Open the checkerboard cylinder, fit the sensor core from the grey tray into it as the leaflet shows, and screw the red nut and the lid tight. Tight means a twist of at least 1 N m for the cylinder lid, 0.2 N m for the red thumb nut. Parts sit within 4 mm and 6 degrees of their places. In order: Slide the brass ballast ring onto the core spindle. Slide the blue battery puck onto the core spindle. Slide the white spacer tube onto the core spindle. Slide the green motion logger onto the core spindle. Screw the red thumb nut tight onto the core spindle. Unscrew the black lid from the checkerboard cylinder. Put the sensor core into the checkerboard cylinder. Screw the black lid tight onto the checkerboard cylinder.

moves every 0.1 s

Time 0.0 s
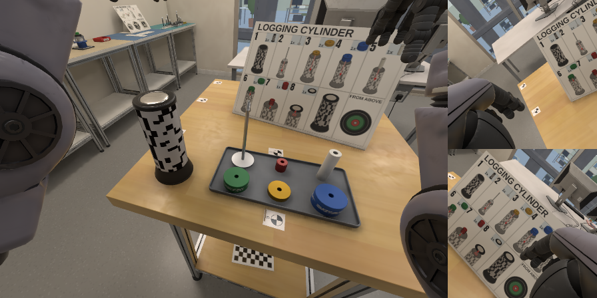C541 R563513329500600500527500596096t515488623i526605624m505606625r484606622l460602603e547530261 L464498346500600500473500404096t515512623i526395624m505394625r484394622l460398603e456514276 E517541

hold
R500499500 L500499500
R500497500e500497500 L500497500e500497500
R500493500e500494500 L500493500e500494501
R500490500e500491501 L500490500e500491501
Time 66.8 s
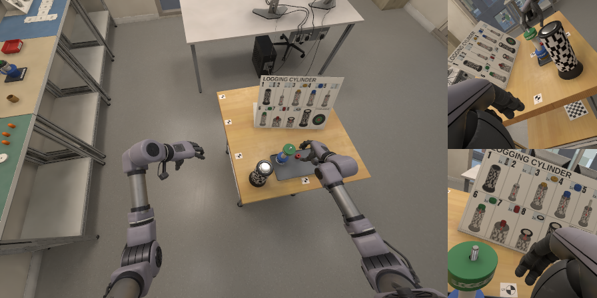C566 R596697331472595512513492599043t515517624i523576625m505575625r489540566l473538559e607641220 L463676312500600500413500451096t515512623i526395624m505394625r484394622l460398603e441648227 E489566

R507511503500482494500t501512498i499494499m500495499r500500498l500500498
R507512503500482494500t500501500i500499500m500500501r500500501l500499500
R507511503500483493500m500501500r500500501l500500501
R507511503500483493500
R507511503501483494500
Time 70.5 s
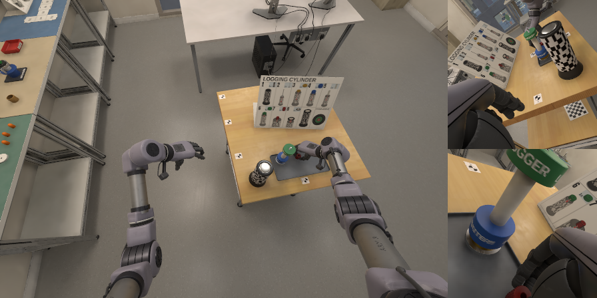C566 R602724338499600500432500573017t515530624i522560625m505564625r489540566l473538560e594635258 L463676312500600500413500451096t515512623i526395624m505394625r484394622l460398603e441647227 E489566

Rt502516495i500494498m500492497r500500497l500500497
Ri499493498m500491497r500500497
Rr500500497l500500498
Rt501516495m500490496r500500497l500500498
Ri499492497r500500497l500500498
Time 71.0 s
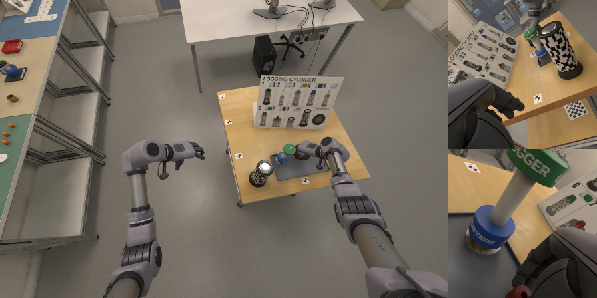C566 R602724338499600500432500573016t515531624i522560625m505564625r489540561l473538556e594635258 L463676312500600500413500451096t515512623i526395624m505394625r484394622l460398603e441647227 E489566

Rl500500498
R500491500500499500500t501517494m500490496r500501497l500501498
R499474501500497500500t501518494l500501498
R498465500500492499500m500489496l500501498
R496465500500486500500t502520493i499492497r500501499l500501498
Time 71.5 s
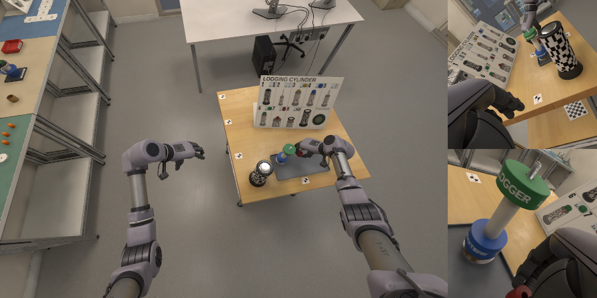C566 R601715338500600500427500569015t515531624i522559625m505564625r488541557l473539553e599636252 L463676312500600500413500451096t515512623i526395624m505394625r484394622l460398603e441647227 E489566

R494468501500483501500t502521493i499491497m500488495
R494467501500482501500r500501499l500501499
R494467501500481500500
R494467501499481500500
R494468501499481501500
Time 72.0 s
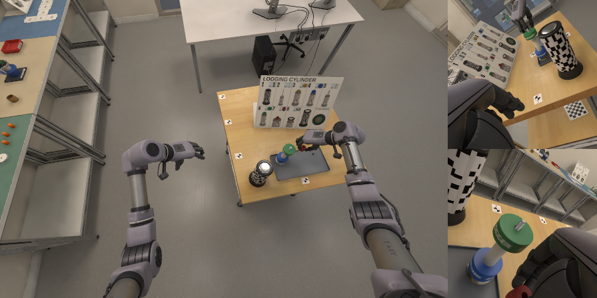C566 R598697338501600500409500541015t515532624i522559625m505564625r488543556l472540551e603632255 L463676312500600500413500451096t515512623i526395624m505394625r484394622l460398603e441647227 E489566

R494467501500481501500
R492470501500481501500
R488476502499481500500
R483483502499482500500
R478489502499482501500
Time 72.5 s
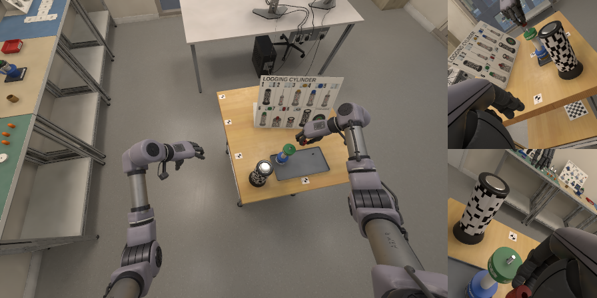C566 R593683339500600501400500506015t515532624i522559625m505564625r488543556l472540551e600628262 L463676312500600500413500451096t515512623i526395624m505394625r484394622l460398603e441648227 E489566

R475493502499481501500
R473496503500481500500
R472497502500481500500
R472497502499481500500
R480498502499486500500
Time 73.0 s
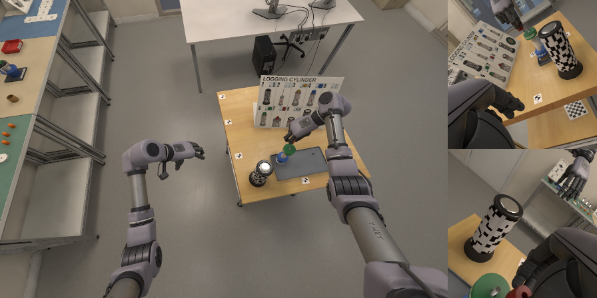C566 R578680340499600500405499470015t515532624i522559625m505564625r488543556l472540551e586628273 L463676312500600500413500451096t515512623i526395624m505394625r484394622l460398603e441647227 E489566

R490499501500494500500
hold
hold
hold
hold
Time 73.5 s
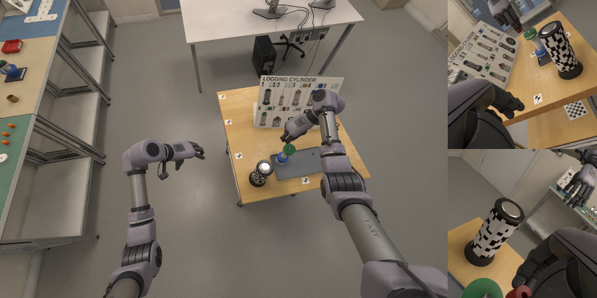C566 R575680340499600500406499465015t515532624i522559625m505564625r488543556l472540551e584627274 L463676312500600500413500451096t515512623i526395624m505394625r484394622l460398603e441647227 E489566

R508501488
R514501477
R511501482
R503501495
R499504501
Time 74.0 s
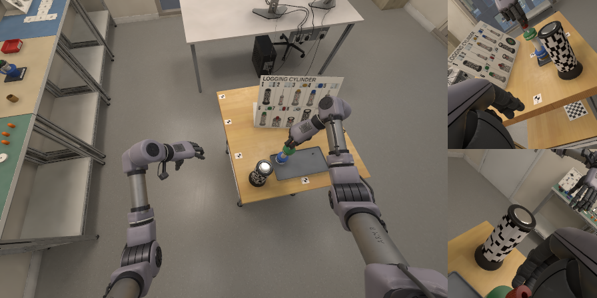C566 R579680334500600500406500465015t515532624i522559625m505564625r488543556l472540551e590631267 L463676312500600500413500451096t515512623i526395624m505394625r484394622l460398603e441647227 E489566

R500507500
R500508500t503521492m500487494
R500507501
R500505500
hold
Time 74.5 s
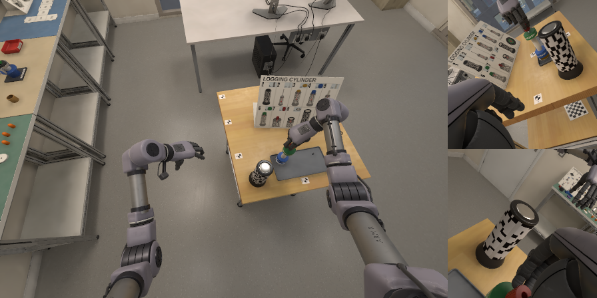C566 R579684334499600500406499465015t515532624i522559625m505564625r488543556l472540551e588631267 L463676312500600500413500451096t515512623i526395624m505394625r484394622l460398603e441647227 E489566

hold
hold
R500502500
R500504500
hold
hold
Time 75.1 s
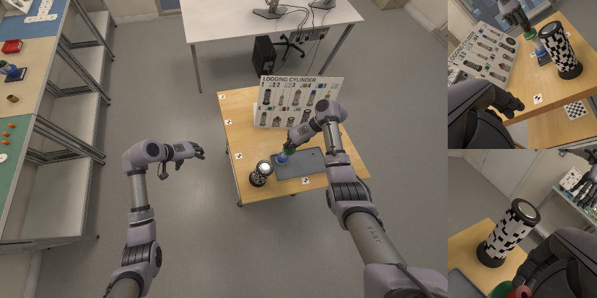C566 R579685334499600500406499465015t515531624i522559625m505563625r488543556l472540551e588631267 L463676312500600500413500451096t515512623i526395624m505394625r484394622l460398603e441647227 E489566

R500502501500524499500
R499503501500548499500
R499504498500557500500
R499503498500557500500t502522492m500487495
R499503499500558500500t502523492i499491497
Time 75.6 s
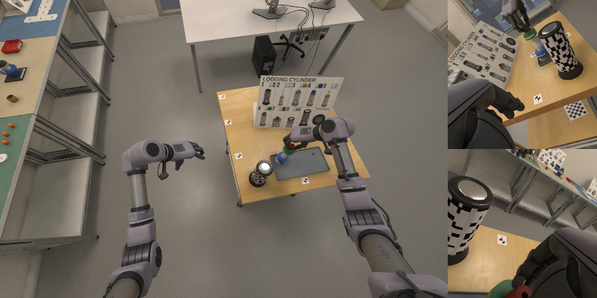C566 R579685334501600499409501542015t515531624i522559625m505563624r488543556l472540551e601638247 L463676312500600500413500451096t515512623i526395624m505394625r484394622l460398603e441647227 E489566

R499504499501559500500
R499504499501559500500
R500504498501558500500
R500504499501558500500
R500504499500557499500
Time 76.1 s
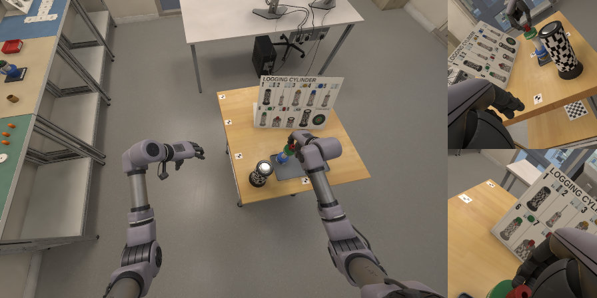C566 R579685334499600500496500600015t515531624i522559625m505563625r488543556l472540551e587649230 L463676312500600500413500451096t515512623i526395624m505394625r484394622l460398603e441647227 E489566

R500504499499557498500t502522492
R499504499499558498500
R499504499499557499500
R499504498499558499500
R500504498499559499500
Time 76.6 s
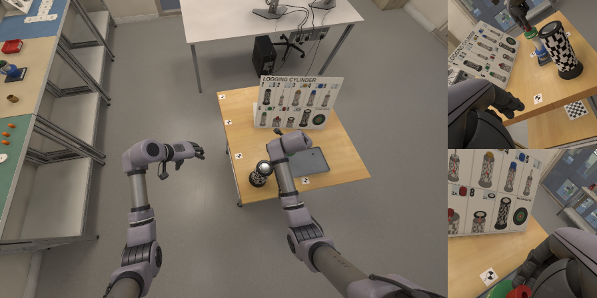C566 R579685335498600501581501559015t515531624i522559625m505563625r488543556l472540551e560651241 L463676312500600500413500451096t515512623i526395624m505394625r484394622l460398603e441648227 E489566

R500504498498557499500
R500504498498557499500
R499503498498555499500
R499503497498534499500
hold
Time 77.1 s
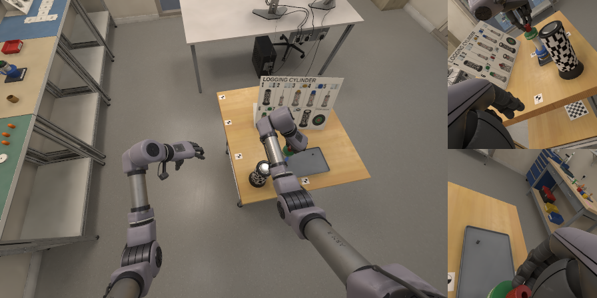C566 R579685335500600501592500460015t515531624i522559625m505563625r488543556l472540551e554640263 L463676313500600500413500451096t515512623i526395624m505394625r484394622l460398603e441648227 E489566

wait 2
Rt501516495i500494498m500491496
Rt500505499i500498500m500497499
Rt500499500i500501500m500501500
hold
Ri500501500m500501500
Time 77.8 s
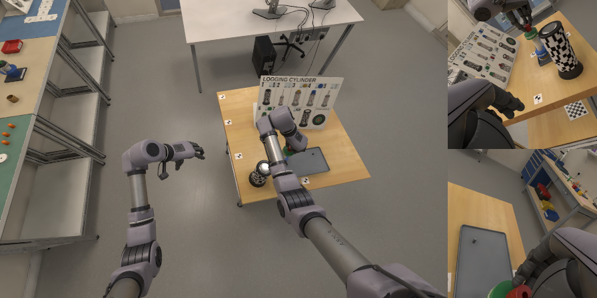C566 R579686335500600500591500459018t515529624i522561625m505565625r488543556l472540551e554640264 L463676312500600500413500451096t515512623i526395624m505394625r484394622l460398603e441648227 E489566

Rt500500499i500501500m500501500
Rt500498500i500503500m500503500
Rt500493500i501509500m500507500r500499503l500499502
Rt500492500i501512500r500498506l500498505
Rt500493500i501510500m500503500r500498508l501498506
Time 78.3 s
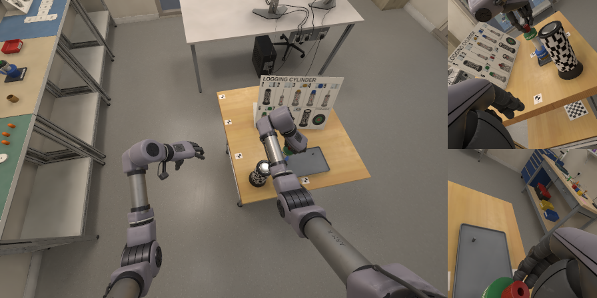C566 R579686334500600499591500459031t515524624i522569625m505571625r488541559l473539553e554640264 L463676312500600500413500451096t515512623i526395624m505394625r484394622l460398603e441647227 E489566

Rt500498500i500503500l500499505
Ri500499500r500500504l500500503
R500499500500497500500t500502500l500500502
R500499501500478500500r500500502
R500499501500458500500
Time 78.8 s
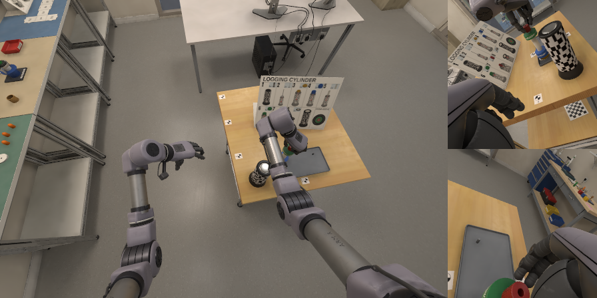C566 R579686335500600500596500471034t515522624i523572625m505571625r489540565l473538559e554642260 L463676313500600500413500451096t515512623i526395624m505394625r484394622l460398603e441648227 E489566

R500499499501448500500
R500499500501447500500
R500500500500447500500
R500500500500447500500
R500500500501447501500
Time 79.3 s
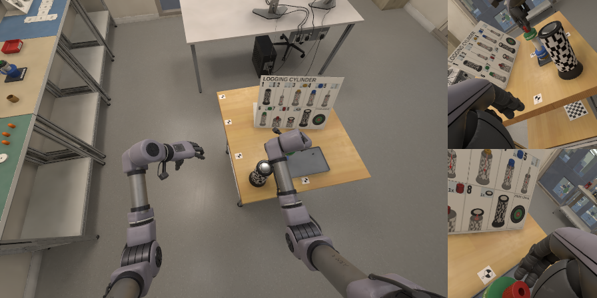C566 R579686335500600499576500565034t515522624i523572625m505571625r489540566l473538559e562652238 L463676312500600500413500451096t515512623i526395624m505394625r484394622l460398603e441647227 E489566

R500499499501446501500
R500499499501446501500
R500499500501447501500
R501499500501447501500
R501499500500446501500
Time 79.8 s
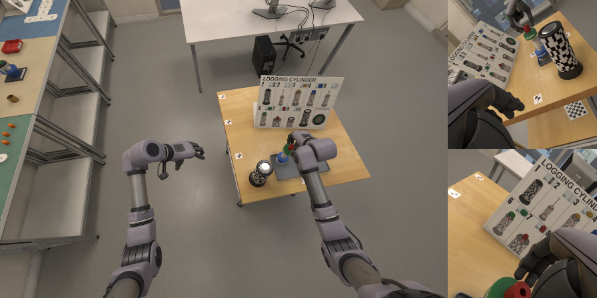C566 R579686334501600500496500600034t515523624i523572625m505571625r489540566l473538559e589648230 L463676312500600500413500451096t515512623i526395624m505394625r484394622l460398603e441647227 E489566

R501499500500446502500
R500499501500447502500
R501499500500448501500
R500498500500446501500
R501498501499447501500
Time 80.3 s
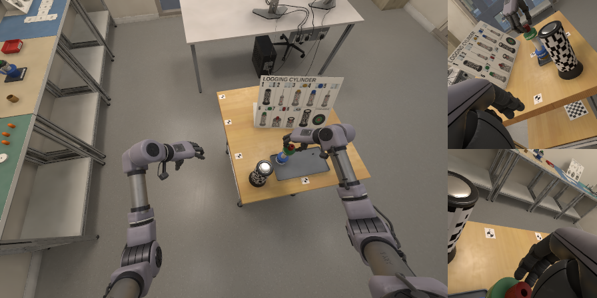C566 R579686334501600501408501540034t515523624i523572625m505571625r489540566l473538559e601638246 L463676312500600500413500451096t515512623i526395624m505394625r484394622l460398603e441648227 E489566

R500499501499446501500
R499499501499446501500
R499498500499450501500
R499497500499469501500
R499498500498489500500
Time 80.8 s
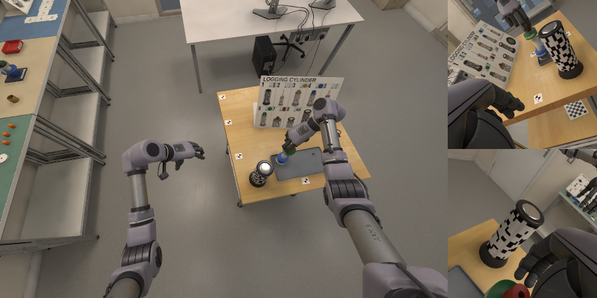C566 R579685334499600501410499456034t515523624i523572625m505571625r489540566l473538559e586630270 L463676312500600500413500451096t515512623i526395624m505394625r484394622l460398603e441648227 E489566

R500500499
hold
Ri500499500m500499500
Rt500504500i500496500m500495500
Rt500507500i499492500m500492500
Rt500510500i499490500
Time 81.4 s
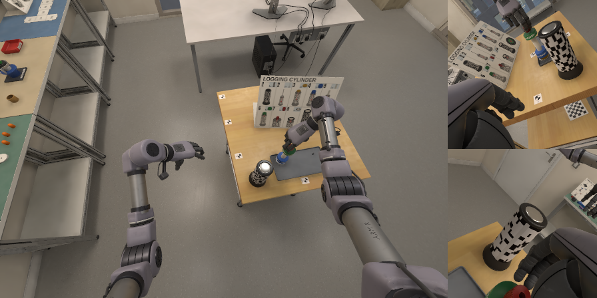C566 R579685334499600499411499454027t515526624i522568625m505567625r489540566l473538559e585629271 L463676312500600500413500451096t515512623i526395624m505394625r484394622l460398603e441647227 E489566

Rt500507499i500497499m500497499r500500499
Rt502518495i500494498m500493497r500500497l500500498
Rt503529488i499489495m500487494
Rt503530487i499486495m500485493r500500497l500500497
R500500500500504500500t503530486i499483494m500482492r500500497
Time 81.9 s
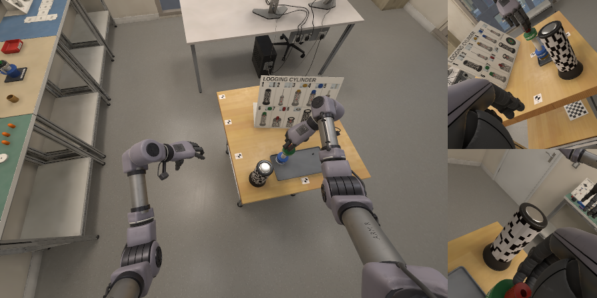C566 R579685334499600499411499454016t515532623i522563624m505565625r489540563l473538557e585629271 L463676312500600500413500451096t515512623i526395624m505394625r484394622l460398603e441647227 E489566

R500502500501523499500m500481492l500500498
R500503499500542499500t503527489i499486496m500483493r500500497l500500498
R500503498500551500500t503522492i499490497m500485494l500500498
R500503499500554501500t503526490i499489497m500484494r500501497l500501498
R499503499501554501500t504529487i499487495m500483492r500501497l500501498
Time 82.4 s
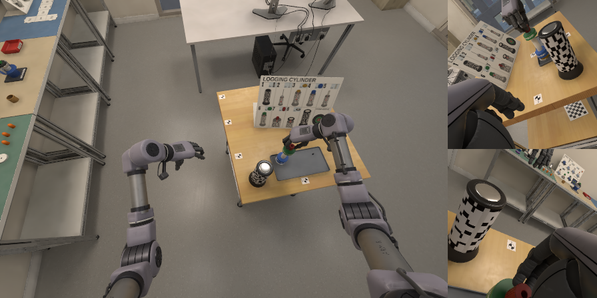C566 R579686334501600499403501526016t515532623i522561624m505564624r488541559l473538554e599637251 L463676312500600500413500451096t515512623i526395624m505394625r484394622l460398603e441647227 E489566

R499503499501553500500t504530486l500501498
R499503498500554500500t504529487r500501498l500501498
R499503499501553500500t504530487m500483493
R500503500501554500500t503531486i499487495r500501499l500501499
R500503500500555499500
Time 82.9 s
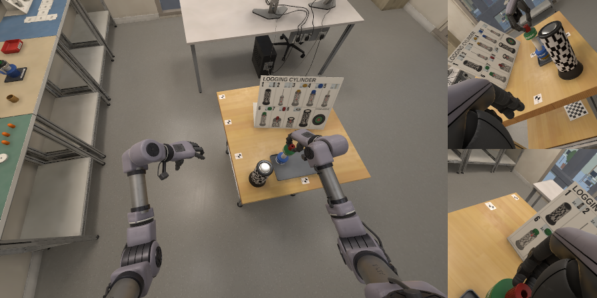C566 R579686334499600499471500596015t515532623i522561624m505564624r488542556l472540551e594646231 L463676312500600500413500451096t515512623i526395624m505394625r484394622l460398603e441647227 E489566

R500503499500553499500t503530486r500501500
R499503499500553499500t504529487
R500503499499554498500
R499503500499554498500
R499503500499554499500
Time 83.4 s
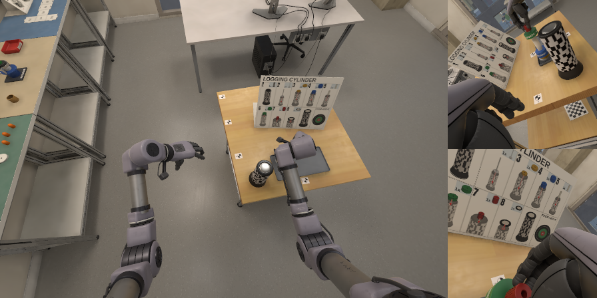C566 R579686335499600500565501576015t515532623i522561624m505564625r488543556l472540551e566652235 L463676312500600500413500451096t515512623i526395624m505394625r484394622l460398603e441647227 E489566

R500503499499553499500t503528488i499488496
R500503499499553499500
R500503499499554499500
R500503498498554499500
R500502498498550499500m500484493
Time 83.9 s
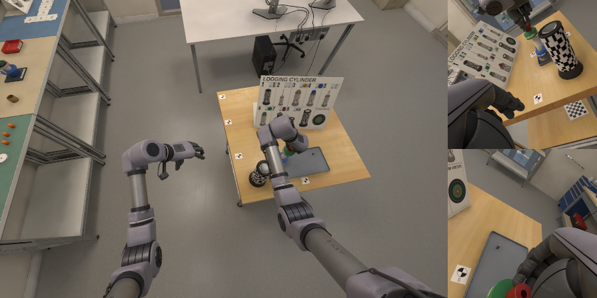C566 R579686335499600501599501484015t515532623i522561624m505564625r488543556l472540551e554644257 L463676312500600500413500451096t515512623i526395624m505394625r484394622l460398603e441648227 E489566

R500502498498530499500t503527489i499489496
hold
R499502498499502500500
hold
hold
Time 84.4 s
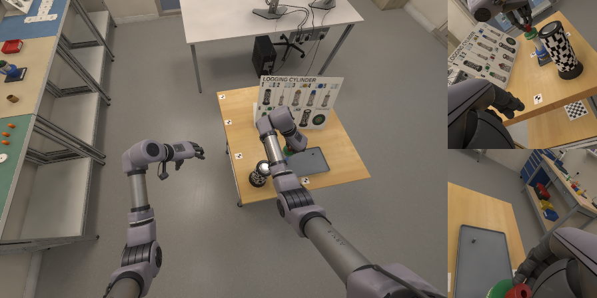C566 R579686335501600500591499458015t515532623i522561624m505564625r488543556l472540551e554640264 L463676312500600500413500451096t515512623i526395624m505394625r484394622l460398603e441648227 E489566

R500502498t502521492i499491497m500488495
Rt500507498i500497499m500496498
Rt500499500i500501500m500501500
hold
Ri500501500m500501500
Rt500500499i500501500m500501500
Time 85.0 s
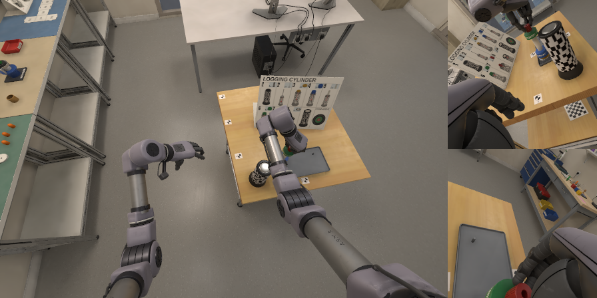C566 R579686334500600500591499458020t515529624i522563624m505566625r488543556l472540551e554640264 L463676312500600500413500451096t515512623i526395624m505394625r484394622l460398603e441647227 E489566

Rt500498500i500503500m500503500
Rt500493500i501508500m500507500r500499503l500499502
Rt500492501i501509501m500506501r500498506l501498505
Rt499493501i500505501m500503501r500497507l501498506
R500500501500496500500t500498500r500498506l500499505
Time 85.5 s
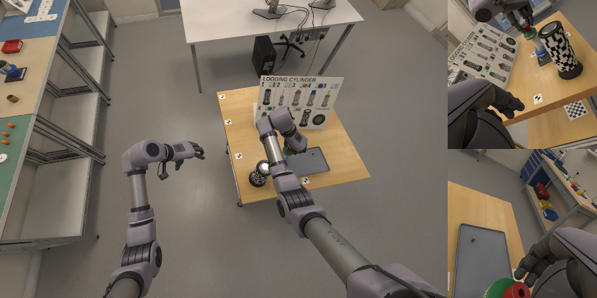C566 R579686334500600499591499459036t515521624i523572625m505572626r489540562l473538556e554640264 L463676312500600500413500451096t515512623i526395624m505394625r484394622l460398603e441647227 E489566

R500499501501477501500m500499500r500499504l500500504
R500498501501457501500t500501500r500500503
R500499499500449500500
R499500500500447499500
R500500500501448500500
